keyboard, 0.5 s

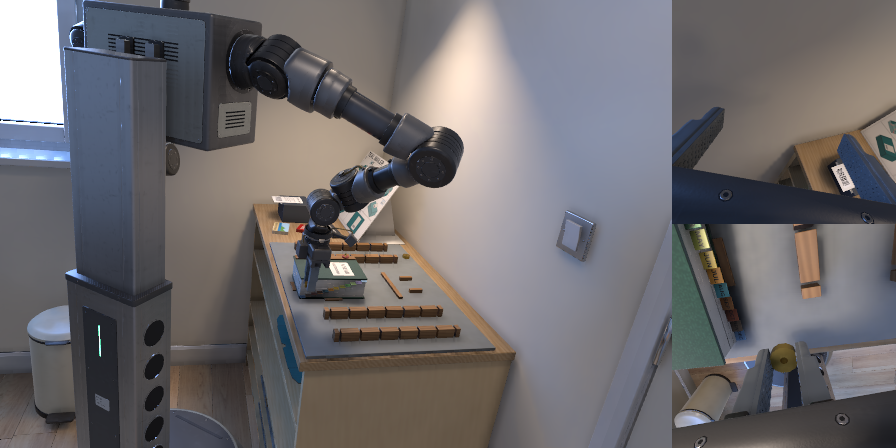R 1 562 1135, -5 100 5, 30 6 -95, 23. L -436 217 1810, 19 49 85, 98 -2 -21, 110. Base. Camera 652, 4 33 94, 99 -12 0

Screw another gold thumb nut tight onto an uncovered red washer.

R> a8 r18 w69 i6 q56 j3 x23
